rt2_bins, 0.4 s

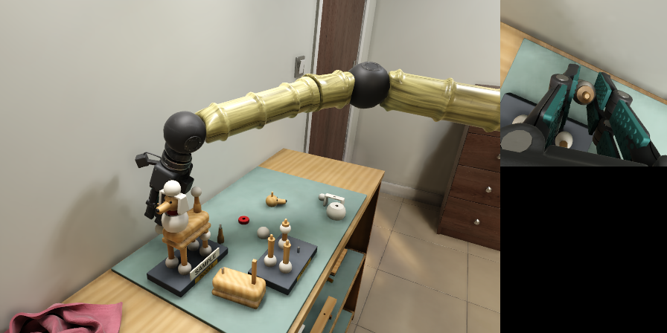R 1063 -178 111, 36 -13 -93, -33 -94 0, 21. Camera 817 497 549, 4 -91 -42, -100 -5 2

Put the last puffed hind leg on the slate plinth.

0 128 129 171 128 128 128 255
